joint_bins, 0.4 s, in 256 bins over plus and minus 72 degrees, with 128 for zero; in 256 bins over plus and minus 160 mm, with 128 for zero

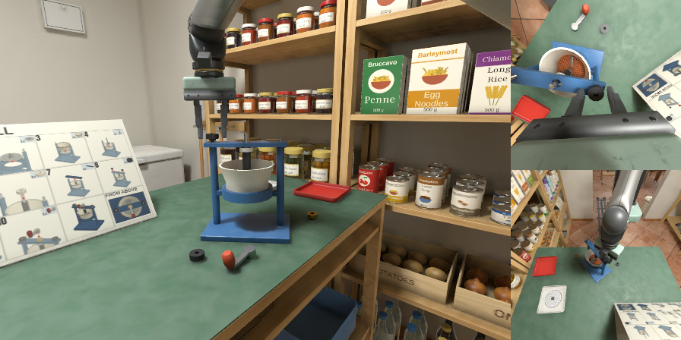R joints 13 44 -9 62 6 75 18, 657 -196 236, 0 0 -100, 63 77 0, 42. Torso joints 578. Base. Camera 166 212 292, 65 -73 -22, -75 -66 -2

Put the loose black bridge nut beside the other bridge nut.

120 129 112 128 139 129 201 97 128 128 128 128
